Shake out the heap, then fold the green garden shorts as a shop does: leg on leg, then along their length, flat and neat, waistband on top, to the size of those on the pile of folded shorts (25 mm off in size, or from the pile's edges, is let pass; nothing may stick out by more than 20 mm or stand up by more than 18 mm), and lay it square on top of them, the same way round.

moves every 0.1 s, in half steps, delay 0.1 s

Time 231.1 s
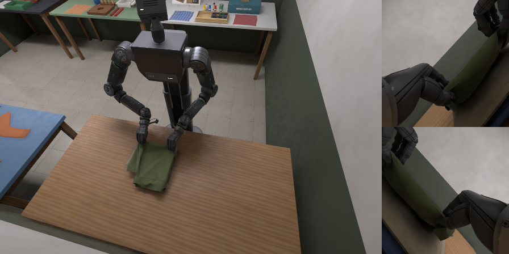C555 R415742386490574433506433426001t515530605i514544606m504543605r490538602l477540592e358701473 L457742375476574437541567562002t514475605i519459605m502461606r489461602l477460592e519709476

R507528526 L507530526
R503520519499502498500 L506522522
R502514514 L505516514500498500500
L504508510
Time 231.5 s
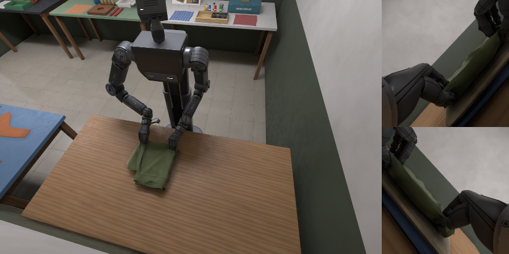C555 R415746390490574433505433426001t515530605i514544606m504543605r490538602l477540592e360702475 L457746379476574437540567563002t514475605i519459605m502461606r489461602l477460592e508707485

hold
hold
L501500502
hold
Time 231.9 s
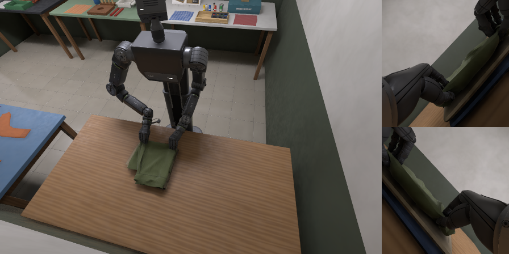C555 R416747390490574433504433426001t515530605i514544606m504543605r490538602l477540592e360702475 L458747379477574437540567563002t514475605i519459605m502461606r489461602l477460592e505707486

hold
R501500502503500500500 L501500502501500502500
Rt499519493i503488496m500498499r499503500l499504501 Lt500480493i497508497m501502498r500497501l499496501
Rt498502498i503502500m499511500r498516502l497515502 Lt499496498i499493501m500489500r499486502l497485502
R501498504t497485499i502520500m499521500r499523501l499525501 L501498504503500500500t498511499i500480501m501477500r499476501l499475500
